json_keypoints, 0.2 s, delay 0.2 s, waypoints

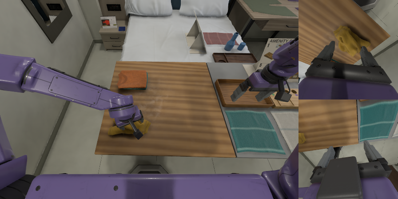R 410 -401 319, 0 0 -100, 0 -100 0, 94. L 345 79 207, 14 -4 -99, -36 93 -9, 80. Base. Head 0 57. Camera 120 0 755, 54 0 -84, 0 -100 0
{"right": {"points": [409.4, -401.1, 439.1, 409.5, -344.1, 319.1, 409.6, -458.1, 319.1]}, "left": {"points": [328.4, 83.2, 325.4, 326.7, 125.1, 202.4, 362.9, 32.3, 210.9]}, "base": [0.0, 0.0, 0.000], "head": [-0.001, 0.999]}

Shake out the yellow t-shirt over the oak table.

{"right": {"points": [409.1, -401.2, 438.8, 409.2, -344.2, 318.8, 409.3, -458.2, 318.8]}, "left": {"points": [306.3, 95.3, 274.6, 307.4, 127.4, 150.0, 365.3, 56.6, 167.0]}, "base": [0.0, 0.0, 0.001], "head": [-0.014, 0.983]}
